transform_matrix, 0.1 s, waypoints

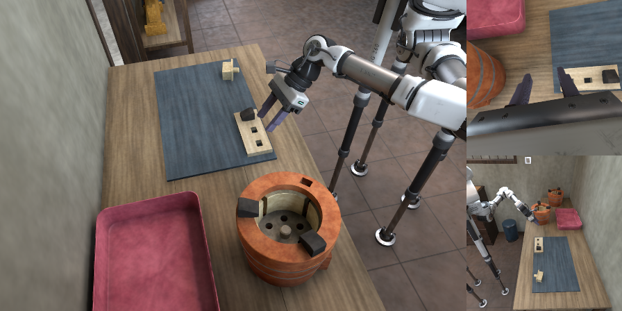R 650 -185 193, 55 -25 -80, -41 -91 0, 48. Base. Camera 1158 250 834, -43 -49 -76, -71 70 -5
matrix: 0.727 -0.410 0.551 0.650 -0.325 -0.912 -0.250 -0.185 0.605 0.003 -0.796 0.193; gripper: 0.048
base: 0.000 0.000 0.000

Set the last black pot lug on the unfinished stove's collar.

matrix: 0.704 -0.428 0.566 0.630 -0.328 -0.904 -0.275 -0.213 0.630 0.008 -0.777 0.186
